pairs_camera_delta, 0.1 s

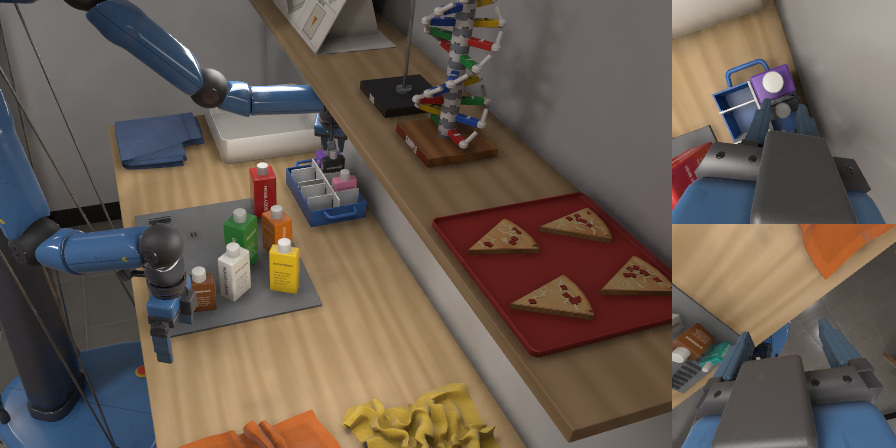R -307 215 1271, -4 80 59, -18 58 -80, 94. L -7 -231 1962, 4 45 89, 98 14 -12, 36. Base. Camera 1133, 4 -80 -59

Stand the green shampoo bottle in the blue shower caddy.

R: position x=+0 y=+0 z=+0 | L: position x=-7 y=+2 z=-25 rotation rx=-0.1 ry=+2.4 rz=+1.8 | base forward=+0 left=+0 turn_left=+0.0
